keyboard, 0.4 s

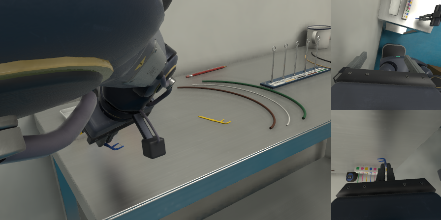R -125 250 487, -40 73 55, -75 8 -66, 5. L -460 -87 536, 13 99 11, 65 0 -76, 110. Camera 1089, -2 39 92, 100 6 0

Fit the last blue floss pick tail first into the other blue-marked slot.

R> a20 r29 w26 i4 q12 l28 x5
